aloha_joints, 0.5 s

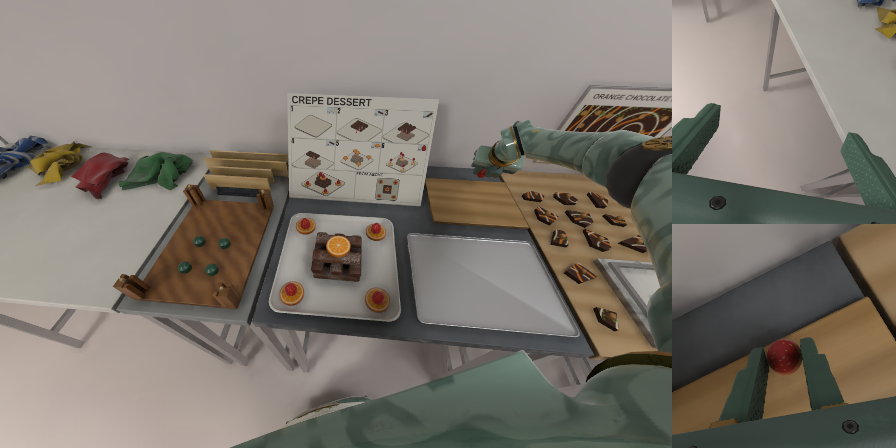R joints 87 54 -113 44 -103 41 25, 602 -630 70, 45 -32 -83, -57 -82 1, 28. L joints 118 129 -74 127 101 -101 -119, 240 641 372, 58 50 -65, 65 -76 -1, 102. Torso joints 377. Base. Head -15 50. Camera 127 -20 549, 62 -17 -77, -26 -97 0
[2.059, 2.254, -1.295, 2.208, 1.765, -1.756, -2.071, 0.93, 1.511, 0.941, -1.978, 0.774, -1.797, 0.722, 0.442, 0.26, 0.377, 0.000, 0.000, 0.000, -0.262, 0.873]

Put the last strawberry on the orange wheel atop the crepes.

[2.060, 2.256, -1.295, 2.207, 1.766, -1.756, -2.074, 0.93, 1.575, 0.991, -2.039, 0.950, -1.946, 0.739, 0.632, 0.25, 0.377, 0.000, 0.000, 0.000, -0.261, 0.873]
